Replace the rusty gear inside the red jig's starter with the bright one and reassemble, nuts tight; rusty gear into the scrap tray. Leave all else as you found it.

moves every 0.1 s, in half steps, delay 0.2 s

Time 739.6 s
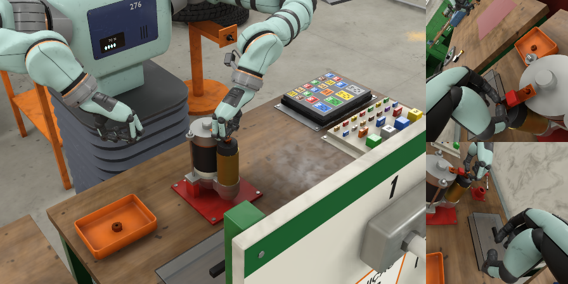C537 R455642428500600500598500480006t514526591i515552591m505537562e361584440 L504659453501600501575499566000t515471590i515452592m505464558e548621535

L499498504500592502500t500494497i501507497
L499498504498558502500t500498499i500502499m500500501
L499498504498520500500t500501500i500499500
Lt500501500i500498500
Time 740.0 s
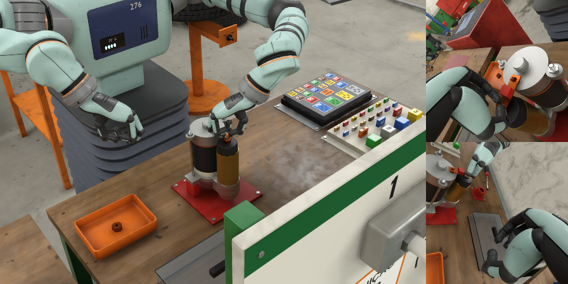C537 R455643428500600500598500480006t514526591i515552591m505537562e361584440 L504659453499600500599501512000t515471591i515453592m505464556e540623524

Lt500502500i500497500
Lt500503500i500497500
Li499497500
Li499497500
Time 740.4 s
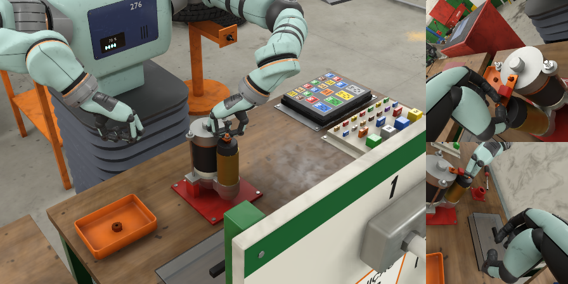C537 R455642428500600500598500480006t514526591i515552591m505537562e361584440 L504659453500600500599500510003t515473591i515450592m505464557e540623524

hold
Lm500500502
L502498502500494500500m500500503
L502498502500460500500m500500503
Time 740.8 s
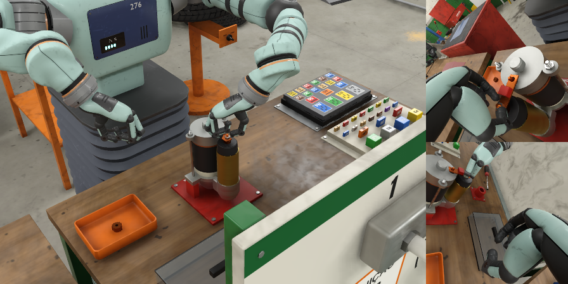C537 R455642428500600500598500480006t514526591i515552591m505537562e361584440 L504659453500600500599500510006t515474590i515447592m505464558e540623524

L503498505500424500500m500500503
L505496505500406500500
L503496505500404500500
L499496504498404502500
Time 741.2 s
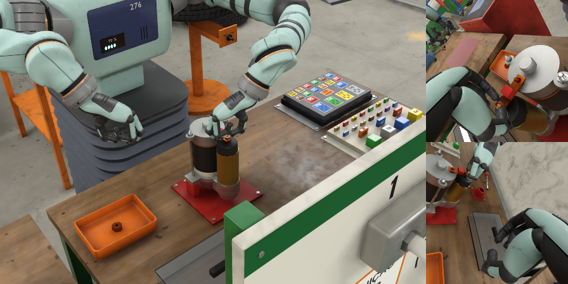C537 R455643428500600500598500480006t514526591i515552591m505537562e361584440 L505660453501600501583499555006t515474591i515447592m505464561e547622533

L498496502498410502500t500498500i501503500
L498496500498444502500t500495500i501506500
hold
Li501506500
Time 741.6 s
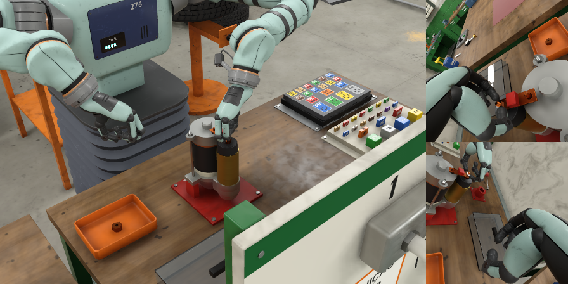C537 R455642428500600500598500480006t514526591i515552591m505537562e361584440 L504659453500600500538500593003t515473590i515449592m505464562e550614538

L501498504500500500500t499500500i501506499
Lt500501499i500502498
Lt500498498i500504497m500500499
L501498504m500500498
L501496504500506500500t501496498i501506497m500500497
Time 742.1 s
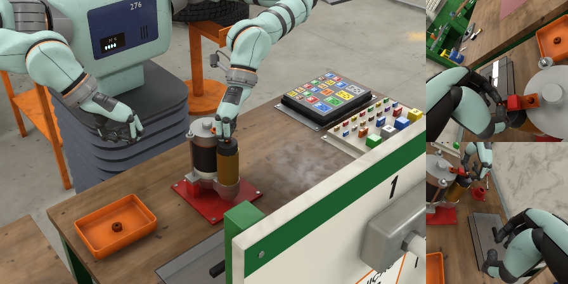C537 R455643428500600500598500480006t514526591i515552591m505537562e361584440 L504659453500600500537500593000t515471590i516453592m505464562e550614538

L501498504500540500500t500495498
L499498504500576500500t501495498i502507497m500500497
L499498504500594500500t500494498i501508496
L499498504500598500500t501494497m500500497
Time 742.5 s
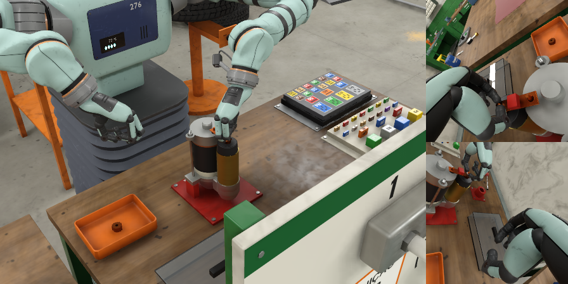C537 R455642428500600500598500480006t514526591i515552591m505537562e361584440 L504659453500600500555500584000t515471590i515452592m506464559e549618537

L499498504500598500500t501493497i501509495
L499498504500592500500t501494497i502507496
L499498504500556502500t500498499i500503499m500500501
L499498504500520500500t500501500i500499500
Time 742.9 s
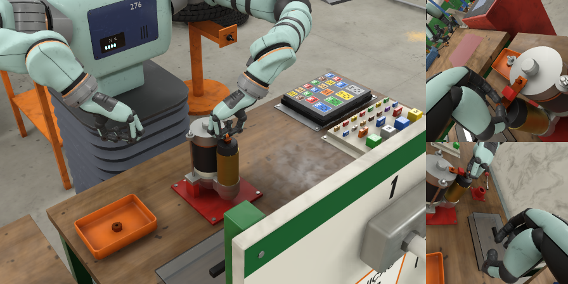C537 R455643428500600500598500480006t514526591i515552591m505537562e361584440 L504659453500600500597500526000t515471590i515453592m506464556e541622526

Lt500501500i499498500
Lt500502500i499497500
Lt500503500i499497500
L500498502i499496500
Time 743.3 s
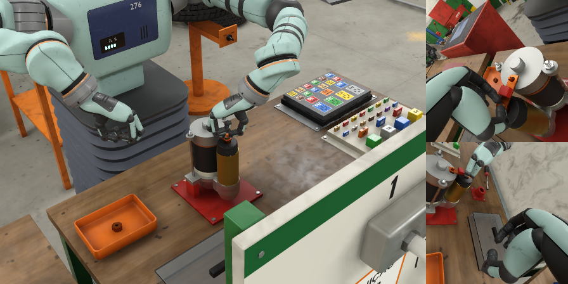C537 R455642428500600500598500480006t514526591i515552591m505537562e361584440 L504659453500600500600500509001t515472590i515452592m506464557e539622524

Lt500501500
Li500497500m500500502
Li500499499m500500503
L501496504500492500500m500500504
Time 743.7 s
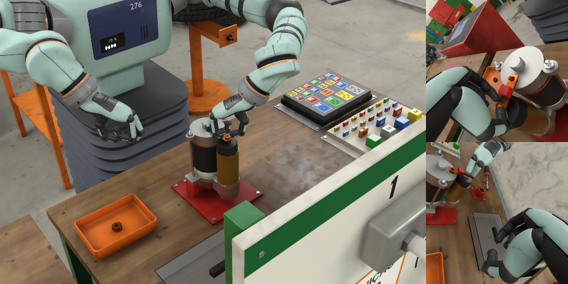C537 R455643428500600500598500480006t514526591i515552591m505537562e361584440 L504659453500600500600500509005t514474590i515448592m506464557e539622524

L503498505500460500500
L504498503500424500500m500500502
L503496505498408500500
L503496505498404500500
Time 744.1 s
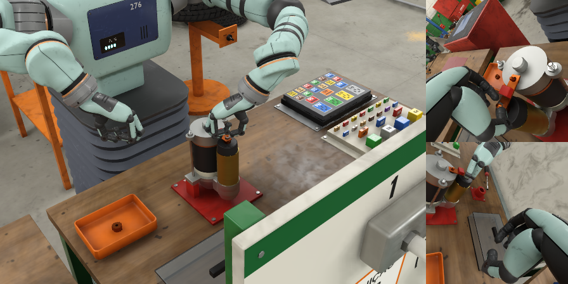C537 R455643428500600500598500480006t514526591i515552591m505537562e361584440 L504660453501600501595499530006t514474590i515447591m506464561e544622530

L501496504498406502500m500499501
L497496504498412502500t500498500i500502500
L498496500500444502500t500496500i500505500
L498496498500478502500
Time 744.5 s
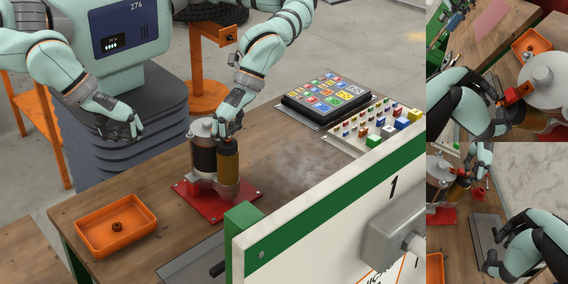C537 R455642428500600500598500480006t514526591i515552591m505537562e361584440 L505659454501600500553499585006t514474590i515447591m506464562e550614538

L500498500500494500500t500497500i500505500
Lt500498500i500505500
Lt500502500i500505500
Lt500500499i500502499
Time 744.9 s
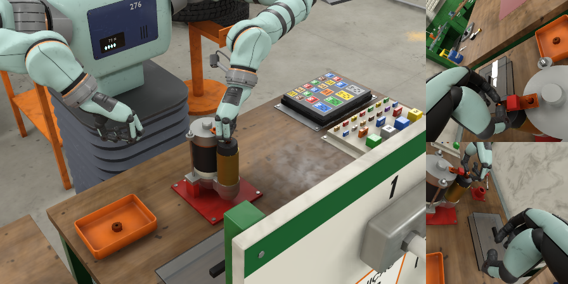C537 R455643428500600500598500480006t514526591i515552591m505537562e361584440 L504659453500600500536500593001t514471590i515452592m506463562e550613538

L500498502500506500500t501497498i501504497m500500498
L501498504500540500500t501493496i501506495m500500497
L501498504500578500500
L499498504500594500500t501492497i502508496m500500497
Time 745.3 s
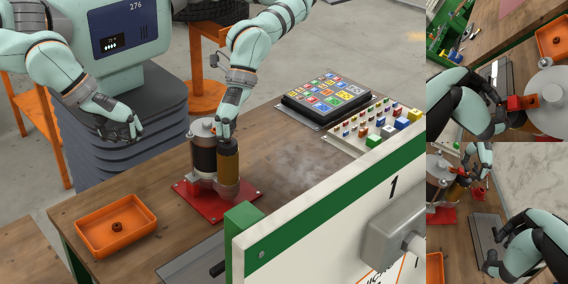C537 R455643428500600500598500480006t514526591i515552591m505537562e361584440 L504659453500600501542499591001t515471590i515453592m506463561e550614538

L499498504500598502500m500500497
L499498504500598502500
L497498504500590500500t500495498i500507497
L499498504498556500500t500498499i499502499m500500501
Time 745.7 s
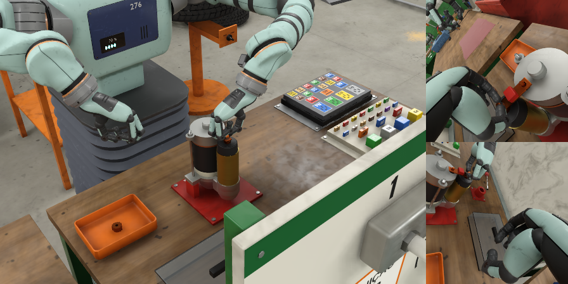C537 R455643428500600500598500480006t514526591i515552591m505537562e361584440 L504659453500600501590500543000t515470590i517452592m506463558e544621529

L499498504498520500500t500501500i499499500
Li500498500
Lt500502500i500497500
Lt500503500i500496500
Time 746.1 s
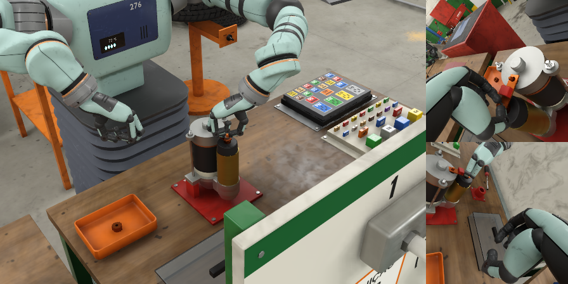C537 R455642428500600500598500480006t514526591i515552591m505537562e361584440 L504659453500600500600500510001t515471591i516453592m506463558e540621524

L499498504500500500500t500502500
hold
hold
hold
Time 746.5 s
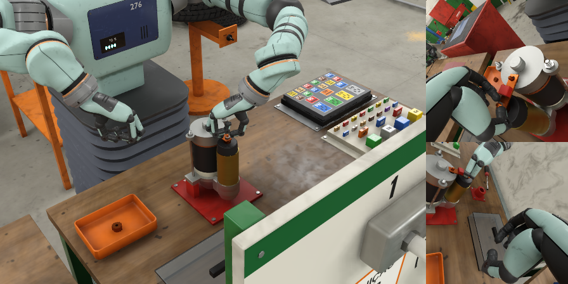C537 R455643428500600500598500480006t514526591i515552591m505537562e361584440 L504659453500600500600500510005t515473591i516449592m506463558e540621524

L501496504500494500500
L501498504500460500500
L504498503500422500500
L503496505500406500500i499499500m500500502
L503496507500404500500m500500503
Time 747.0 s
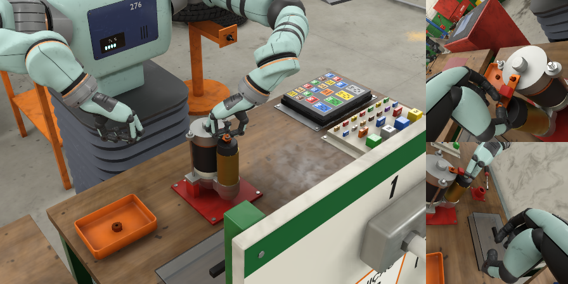C537 R455643428500600500598500480006t514526591i515552591m505537562e361584440 L504660453500600500595499530005t515473591i516448592m506463558e545621530

L501496504498404500500
L498496502498410502500t500496500i500503500m500500503
L498496500498444502500t500495500i500505500
Li501505500
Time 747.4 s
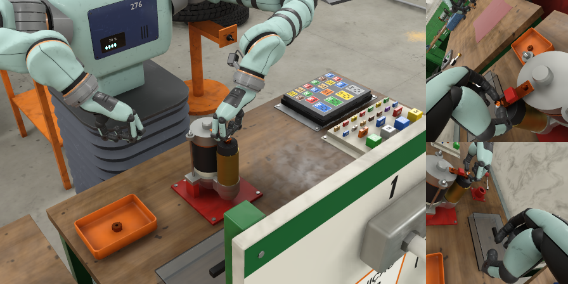C537 R455642428500600500598500480006t514526591i515552591m505537562e361584440 L505660454501600500551499586006t515474591i515447592m506463561e550613538

Lt500497500i501506500
Lt500502500i501506500
L500498502500500500500t500499498i500503498m500500499
Lt501496497i501505496m500500497
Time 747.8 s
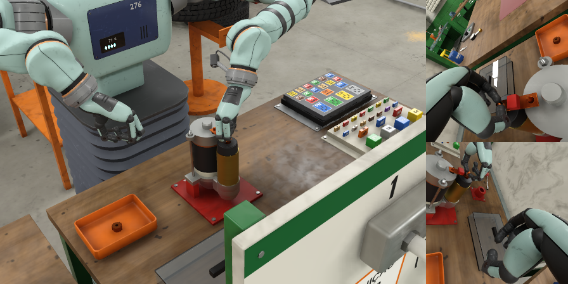C537 R455643428500600500598500480006t514526591i515552591m505537562e361584440 L504659453500600500537500593000t515470591i516452593m506463563e550612538

Lt501492495i501507494
L501498506500506500500t501492496m500500497
L501498504500540500500t501491496m500500497
L499498504500576500500t501492497
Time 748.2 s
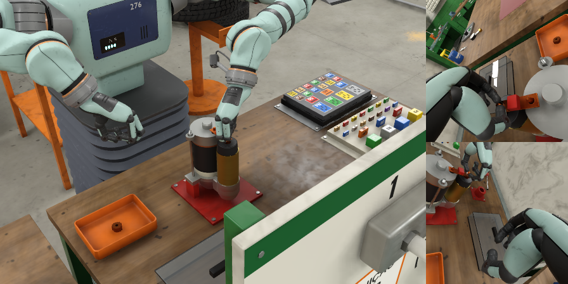C537 R455643428500600500598500480006t514526591i515552591m505537562e361584440 L504659453500600500538500592000t515471590i515452592m506463560e550612538

L499498504500594500500m500500497
L499498504500598500500i502509496
L497498504500598500500
L497498504500590502500t501495498i502507497m500500498
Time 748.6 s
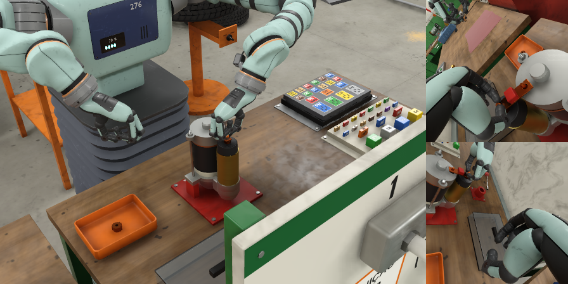C537 R455643428500600500598500480006t514526591i515552591m505537562e361584440 L504659453501600500586499551000t515470590i515452592m506463556e546619532

L499498504500558502500t501498499i500502499m499500500
Lt500500499i499499500m500500501
Lt500501500i499497500
Lt500502500i499497500
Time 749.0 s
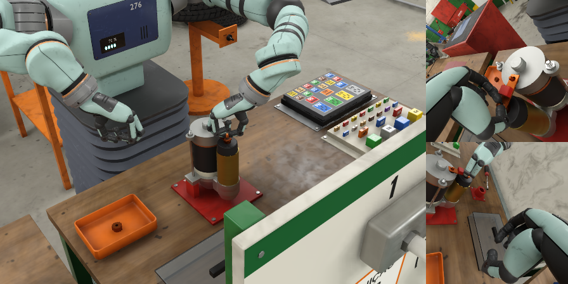C537 R455643428500600500598500480006t514526591i515552591m505537562e361584440 L504659453499600500600501510000t515471591i516453592m505463556e540621524

Lt500503500i499496500
Lt500502500
hold
L499496504500494500500i500498500m500500502
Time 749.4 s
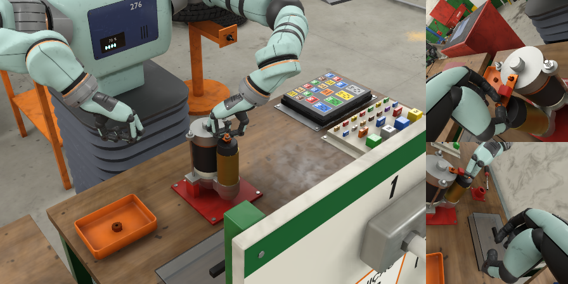C537 R455643428500600500598500480006t514526591i515552591m505537562e361584440 L504659453500600500599500510004t515473590i515449592m506463557e540621524

L501498504500460500500i500499500m500500504
L506498503500424498500m500500504
L505496505498408500500m499500504
L501496504498406500500
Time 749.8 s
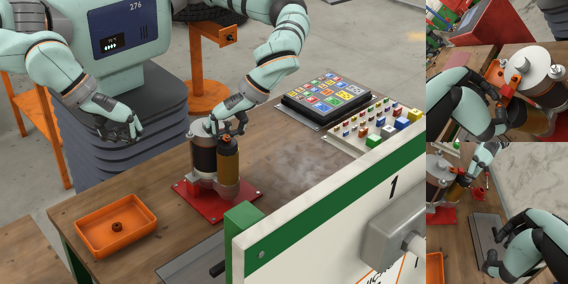C537 R455643428500600500598500480006t514526591i515552591m505537562e361584440 L504660453501600501592499539005t514473590i515447592m506463560e545620530

L499498504498406500500
L498496502498412502500t500498500i500503500
L498494500498444502500t500496500i500506500
L498496500500476502500t500496500
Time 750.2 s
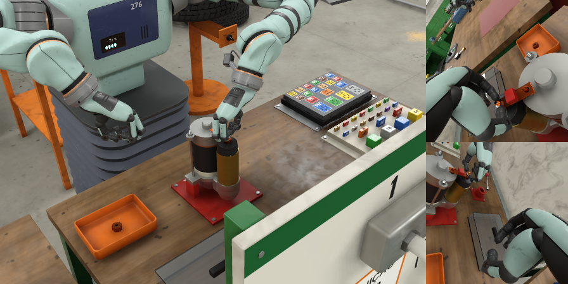C537 R455642428500600500598500480006t514526591i515552591m505537562e361584440 L504660454501600500546500589005t515473590i515447592m505463562e550612538

L500498500t500497500i501506499
Lt500502500i501506499
Lt500501500i500502499
Lt501497498i501504497m500500499
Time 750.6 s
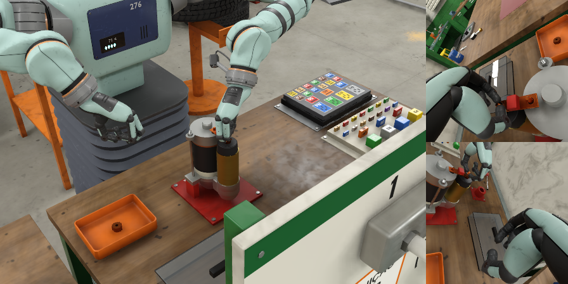C537 R455642428500600500598500480006t514526591i515552591m505537562e361584440 L504659453500600500536500593001t515471591i515452593m505463562e550611538

L501498504500506500500i501505497m500500497
L501498504500532500500t500494498i501506497
L499498504500560500500t500494498m500500497
L499498504500572500500t500493497i501507496m500500497
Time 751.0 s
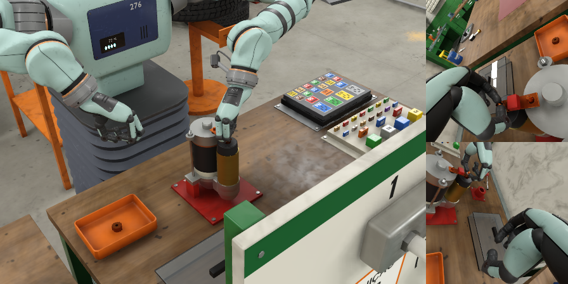C537 R455643428500600500598500480006t514526591i515552591m505537562e361584440 L504659453500600500546500589001t515471590i516453592m505463560e550612538

L499498504500574500500i502508495
L499498504500576500500t501493496i502509495m500500497
L499498504498574500500t501492496
L499498504498574500500i501510494m500500498
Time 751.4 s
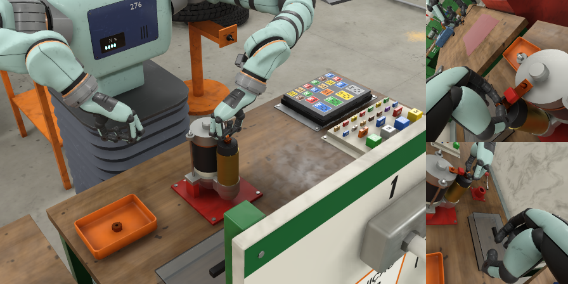C537 R455643428500600500598500480006t514526591i515552591m505537562e361584440 L504659453500600501586499551000t515471591i516453592m505463557e546619532

L499498504500570500500t501493497i501508496
L499498504500544500500t500498499i500503499m500500501
Lt500501500i500499500
Li500498500
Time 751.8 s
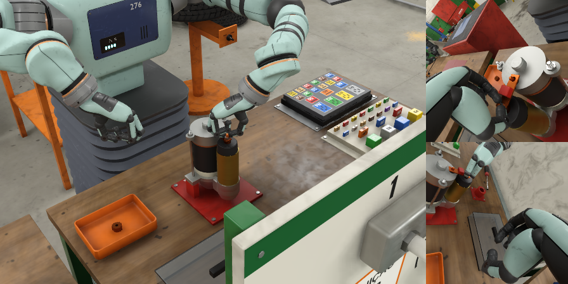C537 R455643428500600500598500480006t514526591i515552591m505537562e361584440 L504659453499600500600501507000t515471591i517453592m505463555e539621523

Lt500502500i500497500
L501498504t500503500i500496500
Li500496500
Lt500501500i500496501
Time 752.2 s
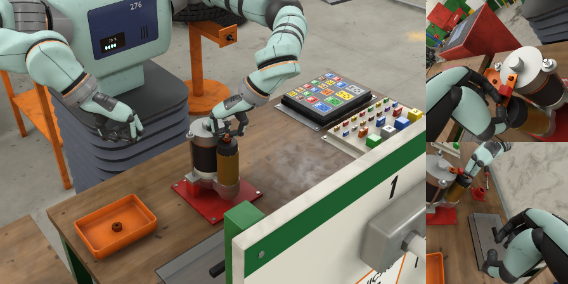C537 R455643428500600500598500480006t514526591i515552591m505537562e361584440 L504660453500600500600500507003t515473591i516451592m505463556e539621523

Li500496501
hold
L499496504500494500500
L501498504500460500500i500499500
L503498505500422500500
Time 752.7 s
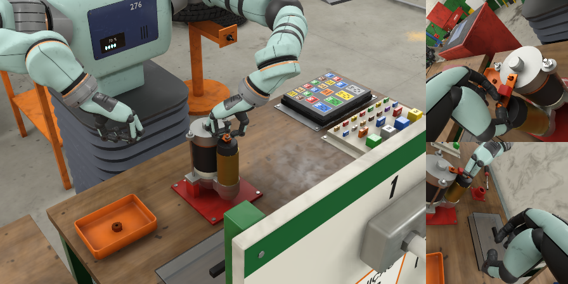C537 R455643428500600500598500480006t514526591i515552591m505537562e361584440 L504659453500600500600500507006t515474591i516447592m505463556e539620524

L505496505498404500500m500500501
L503496505498402500500i499500500m500500503
L499496504498402500500i499501499m500500504
L498496502498408502500t500498500i499504499m500500505
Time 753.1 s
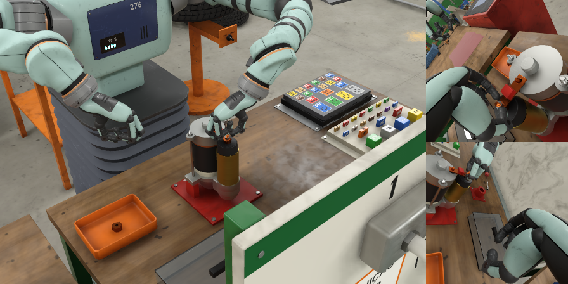C537 R455642428500600500598500480006t514526591i515552591m505537562e361584440 L505660453501600501580499561007t515474591i516447592m505463557e548617535

L498496500498442502500t500496500i500506500e503464507
L498496500500478502500t500496500i500505500
Lt500497500i501505500
L502498502500498500500t500497500i501506500
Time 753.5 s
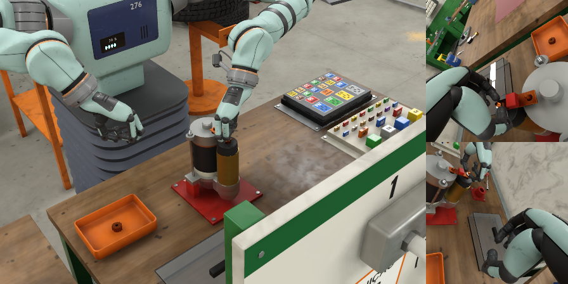C537 R455643428500600500598500480006t514526591i515552591m505537562e361584440 L504660453501600500538500593002t515472591i515451592m505463562e550610538

L502498502t499502500i500503500
Lt500498498i500504497
Lt500497497i500505496m500500498
Lt500494497i501507496m500500497
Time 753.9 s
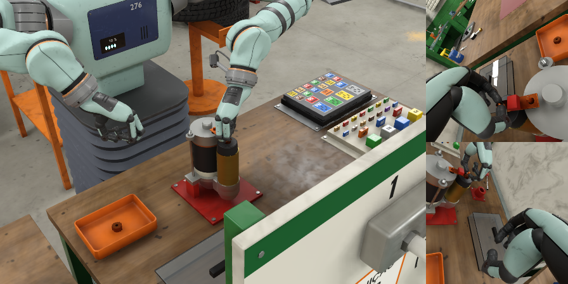C537 R455642428500600500598500480006t514526591i515552591m505537562e361584440 L504659453500600500536500593001t515471591i516453593m505463562e550609538

L501498504500504500500t501493497
L501498504500524500500i502508496m500500497
L501498504500544500500t501492497
L499498504500554500500i502509495m500500498
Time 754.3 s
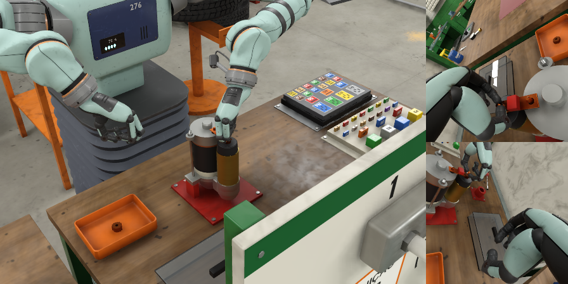C537 R455643428500600500598500480006t514526591i515552591m505537562e361584440 L504659453500600500540500592001t515471590i515453592m505463559e550611538

L499498504500556500500t500491496i501510495
L499498504500556502500
L499498504500556502500t501490495i500510494m500500499
L499498504498556500500
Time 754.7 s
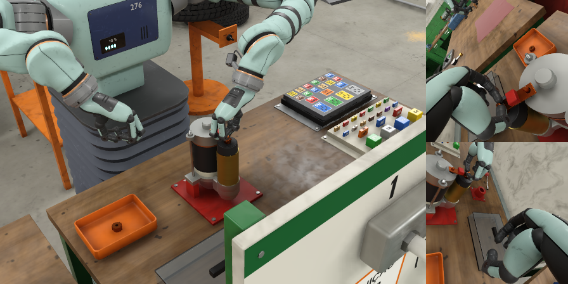C537 R455643428500600500598500480006t514526591i515552591m505537562e361584440 L504659453500600500572500569000t515471591i519454593m505463557e548617535

L502498500498554500500t502488494i499510493m500500498
L505498497500554498500i503512491
L505498497500554498500t501487493i503513491
L503498496500554500500
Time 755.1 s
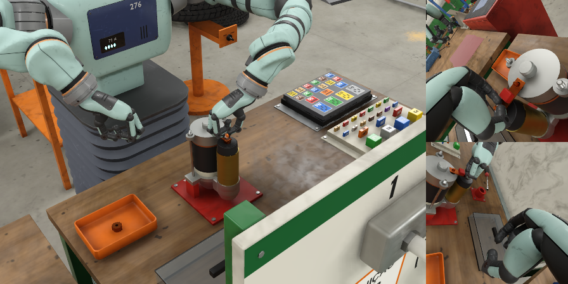C537 R455642428500600500598500480006t514526591i515552591m505537562e361584440 L503659454500600500594501534000t516470591i515454593m505463556e543620528

L502498498500552500500t499490494i502511493
L502498498500532498500t498497498i501504498
Lt497502500i500499500
L504498503500502498500t495504500i499498500
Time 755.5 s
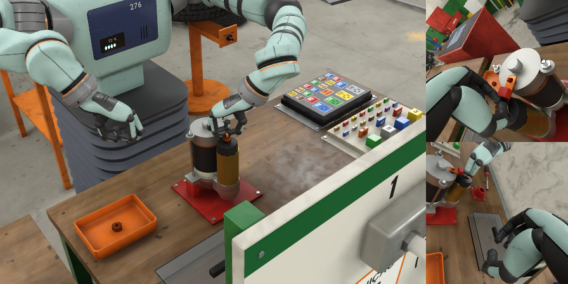C537 R455643428500600500598500480006t514526591i515552591m505537562e361584440 L503659453499600500600501496000t521468590i516455592m505463555e537620521

Lt495505500i499497500
Lt496505500i500497500
Lt497505501i499494500m500500501
Lt498502500i499494499m500501503
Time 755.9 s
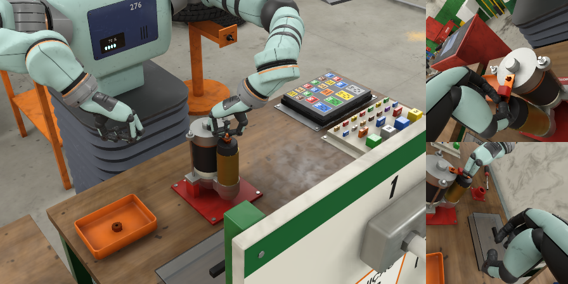C537 R455642428500600500598500480006t514526591i515552591m505537562e361584440 L504659453500600500600500494001t518472590i515452592m505463555e536620520

Lt498500500m500500505
L501496506i500497499m500500505
Lm500500504
L499494504m500500502
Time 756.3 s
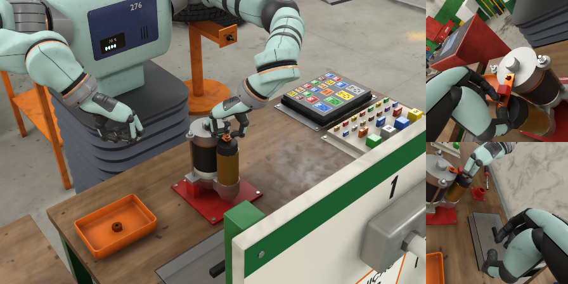C537 R455643428500600500598500480006t514526591i515552591m505537562e361584440 L504660453500600500600500494007t515474591i515446591m505464559e537620520

L499490504i500501500m500500502
L499482506
L499474506i500502500
L501470504e495494495
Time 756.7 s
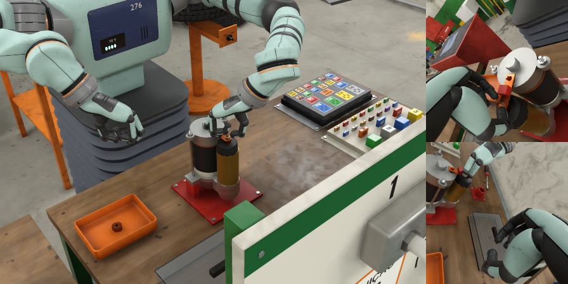C537 R455643428500600500598500480006t514526591i515552591m505537562e361584440 L504659453500600500600500494007t515474590i515445591m505464562e537619520

L502472502
L500478502i500501500
L500484502
L501490504
